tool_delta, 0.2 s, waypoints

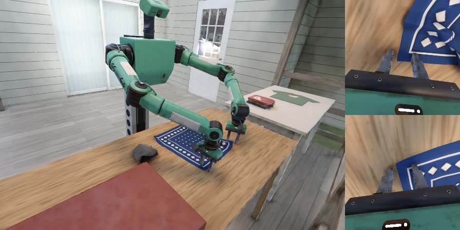R 205 579 636, -2 100 2, -66 -2 75, 40. L 411 579 876, -2 100 1, -93 -2 36, 40. Base. Camera 1391, 3 44 90, 100 -7 0

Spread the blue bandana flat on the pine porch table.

R501500506499500500494 L501499506499499500494 B500500500
